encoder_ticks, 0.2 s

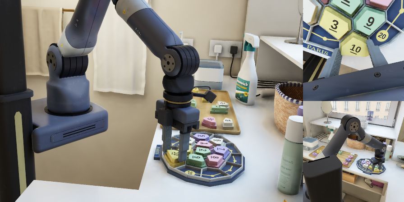R joints 95 45 77 0 58 -83, 14 -505 40, 0 0 -100, -21 -98 0, 51. Torso joints 480. Base. Camera -629 -1000 414, 71 64 -29, 68 -74 4
3131,2557,2921,2047,2712,1103,51,480,0,0,2048

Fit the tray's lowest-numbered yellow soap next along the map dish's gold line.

3130,2561,2922,2047,2706,1103,46,480,0,0,2048
